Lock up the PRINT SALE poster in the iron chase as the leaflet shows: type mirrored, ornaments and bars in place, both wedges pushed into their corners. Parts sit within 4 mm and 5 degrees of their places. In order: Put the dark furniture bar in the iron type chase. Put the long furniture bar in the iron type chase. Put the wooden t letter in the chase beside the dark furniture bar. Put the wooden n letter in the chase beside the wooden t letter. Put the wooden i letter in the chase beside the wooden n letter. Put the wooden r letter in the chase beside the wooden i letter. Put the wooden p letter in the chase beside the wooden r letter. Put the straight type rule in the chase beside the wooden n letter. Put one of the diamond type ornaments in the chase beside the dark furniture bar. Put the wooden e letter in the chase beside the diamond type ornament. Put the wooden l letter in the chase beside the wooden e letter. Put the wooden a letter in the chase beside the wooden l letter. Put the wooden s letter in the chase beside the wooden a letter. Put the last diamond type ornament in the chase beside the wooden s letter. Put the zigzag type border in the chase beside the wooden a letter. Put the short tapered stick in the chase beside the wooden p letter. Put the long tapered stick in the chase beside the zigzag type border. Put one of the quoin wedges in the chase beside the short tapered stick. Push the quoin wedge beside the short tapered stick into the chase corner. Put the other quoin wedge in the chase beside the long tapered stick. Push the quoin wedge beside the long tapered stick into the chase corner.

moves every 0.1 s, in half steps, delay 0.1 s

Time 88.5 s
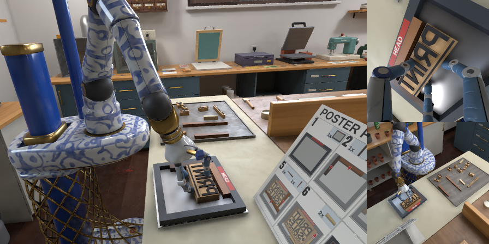C523 R503603393535593507408536483063t500460647i534520647m466520647e447479423

R512500503
R506500501
R498496500
R492494499
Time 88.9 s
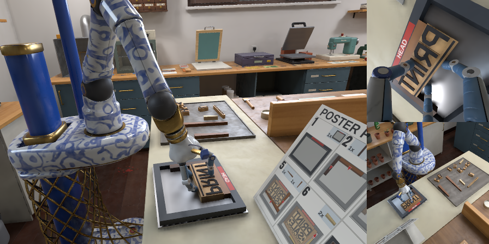C523 R505602393535593507408536483064t500460647i534520647m466521647e448479423

R492496499
hold
hold
hold
R500492500
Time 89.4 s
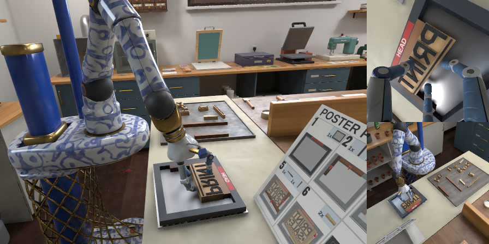C523 R504602393535593507408536483064t500460647i534520647m465520647e447479423

R500482500
R500472500
R500468502
R500472514498498502500
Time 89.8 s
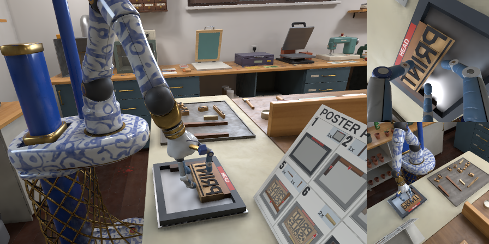C523 R504598393535593507408536483064t500460647i534520647m465520647e446476427

R497478530496494502500
R496482557494488505500
R495486579493484509500
R494488605489478511500
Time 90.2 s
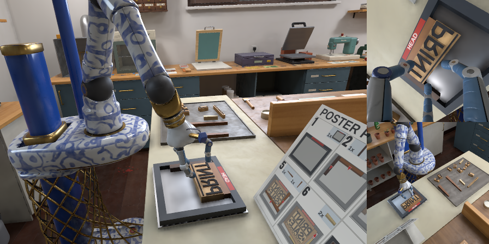C523 R503593402532594506409533477064t500460647i534520647m465520647e444472436

R492492624489474513500
R491494632489472513500
R491496632489470513500
R491496634491470513500
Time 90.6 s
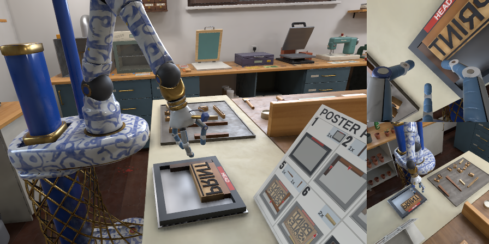C523 R501592428523597502412522457064t500460647i534520647m465520647e440467451

R493496634492472515500
R491496632494472515500
R489496632494470515500
R489496634494470515500
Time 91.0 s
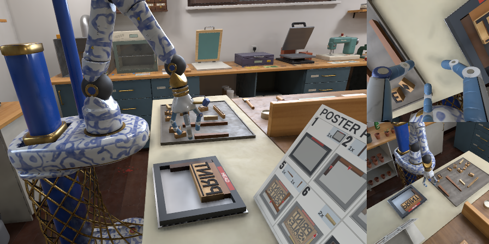C523 R498591456513599500422510438064t500460647i534520647m465520647e438466461

R491496634496472515500
R491498634498472516500e526510531
R491496634498470516500
R491496634498470516500
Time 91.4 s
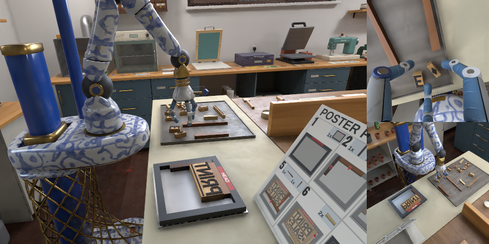C523 R495590484502600496437499422064t500460647i534520647m465520647e443468469

R491498634500472516500
R491498634500472516500
R491498634500472516500
R489498636502472516500
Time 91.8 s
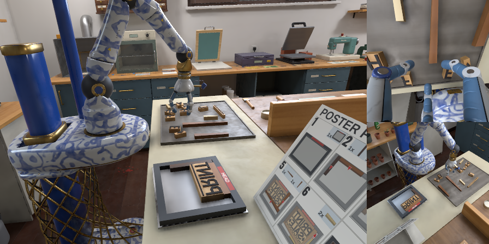C523 R493589513492599493456490411064t500460647i534520647m465520647e451474481

R491498634504472518500
R492500626504472516500e548552555
R491502618504474516500
R493504597504480514500
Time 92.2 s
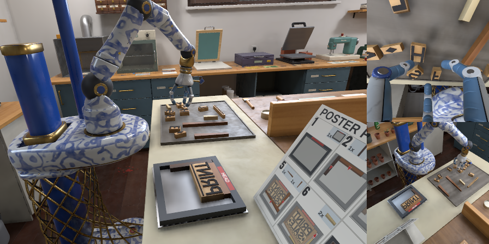C523 R490589540482598490477486404064t500460647i534520647m465520647e461485494

R494508575503484510500
R497514547503490506500
R499516524
R499510510502498502500
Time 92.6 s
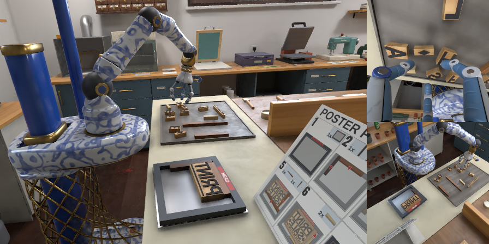C523 R489591554476596489488486402064t500460647i534520647m465520647e465493501

hold
R502500500502500500500
hold
R500500500t500499500i501500500m499500500
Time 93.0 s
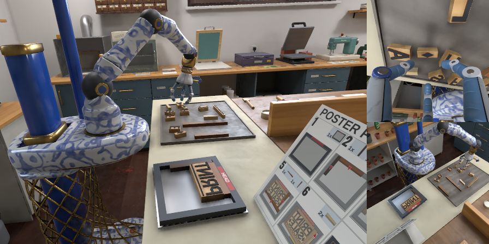C523 R489592555476597490489487401064t500460647i534520647m465520647e465493501

R500508500
R500516502
R500526502
R500530502
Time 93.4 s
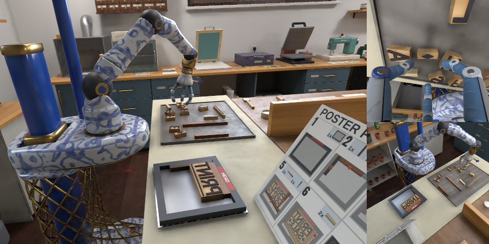C523 R489594556476597490489487401065t500459647i535520647m465520647e466495502

R500528500
R500524500t500503500i497499500m503499500
R500518500t500508500i493496500m507496500
R500512500t500512500i489494500m511494500
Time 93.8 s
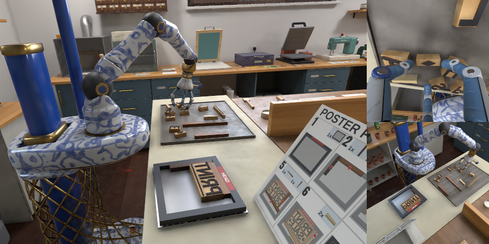C523 R489600556476597490489487401062t500461647i534520647m466520647e467497504

Rt500502499i497498499m503498499
R500502498t500501499i497497499m502499499
Ri498495498
Rt500505499i496494498m502499499
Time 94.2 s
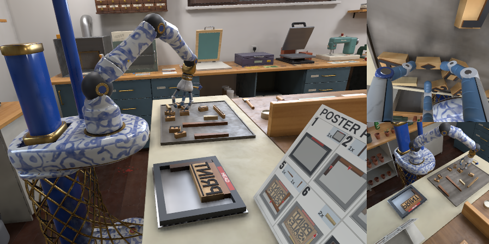C523 R489601556476597490489487401053t500464646i530519647m472516646e467497504

Ri496495499
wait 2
R500492500
R500480500
R500468500
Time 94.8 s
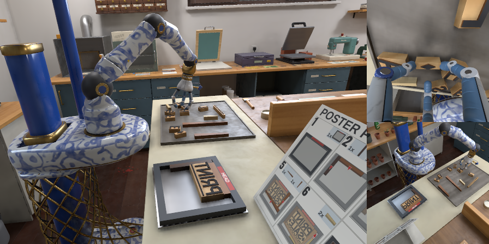C523 R489600556476597490489487401051t500465646i530519647m474515645e467496503

R500462498
R500466486500498500500
R499476470500492500500
R498484448502486500500
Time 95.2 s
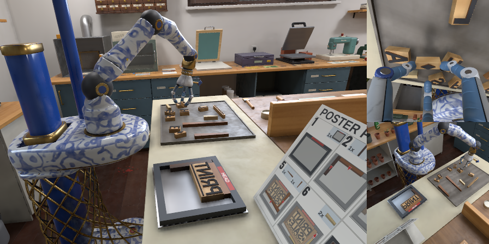C523 R489593554476597490490487401051t500465646i530519647m474515645e465492500

R498486428502482498500e490460451
R499488401502476498500i497494499
R499492383502470498500
R498496377502468498500
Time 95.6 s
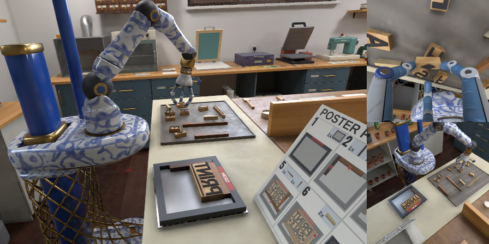C523 R489591536480597489505490401051t500465646i531519647m474515645e461482488

R498496375500468498500
R496496376500468498500
R498498375500468498500
R498498375500466500500
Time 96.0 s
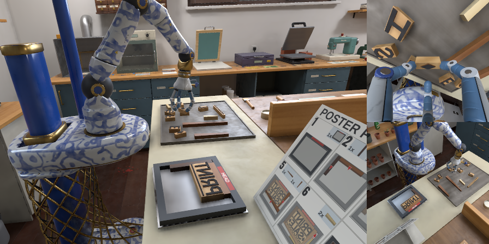C523 R489591510485598486528491404051t500465646i531518647m474515645e453474475

R498498375498466500500
R498496375498468498500
R498496375498468498500
R498498375498468500500
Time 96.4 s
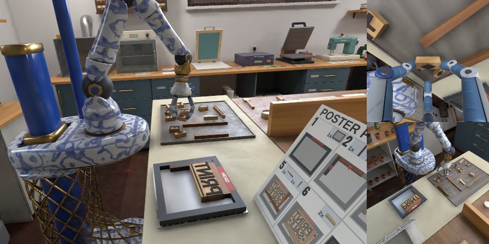C523 R488590483490598484550491414051t500465646i531518647m474515645e445469466

R498498375496468500500
R498498375496468498500
R500498375496468498500
R502498373496468500500
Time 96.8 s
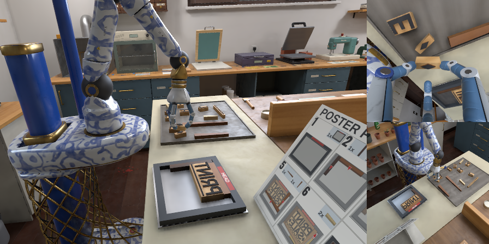C523 R488590457495598481569490428051t500465646i531518647m474515645e439466459

R504496373494468501500
R500496373494468501500
R494498376494468501500
R495500380494470501500
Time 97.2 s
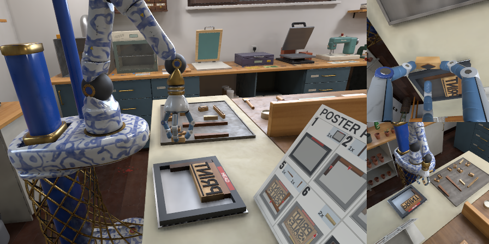C523 R488590430499598478584489447051t500465646i531518647m474515645e437466453

R495500388494472501500e502506462
R497504406494476501500
R498508426494482501500
R501512454496488498500
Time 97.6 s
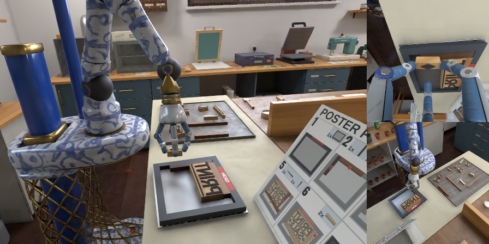C523 R487591408503597476593488464051t500465646i531518647m474515645e438468446

R501514474
R501510490498498500500
hold
hold
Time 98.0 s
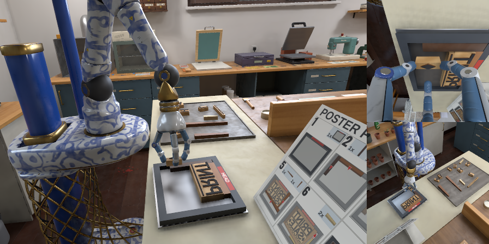C523 R487593403504597475594487469051t500465646i531518647m474515645e440469444

hold
R500506496
R500514496
R500520498
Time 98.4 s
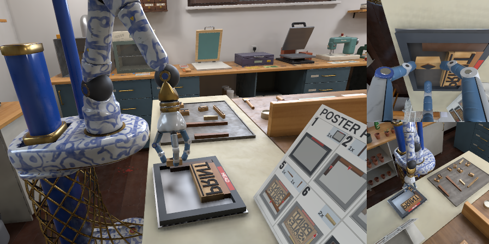C523 R487594403505597474594487468051t500465646i531518647m474515645e441469443

R500524500
R500528500
R500528500
R498520504
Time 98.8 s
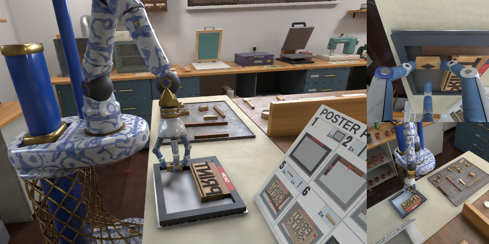C523 R487599403504597474594487468051t500465646i531518647m474515645e446471441

R499512506t500503500i497496499
Rt500501500i499499500
Rt500499500i501500500m499500500
R500500500i501501500m499501500
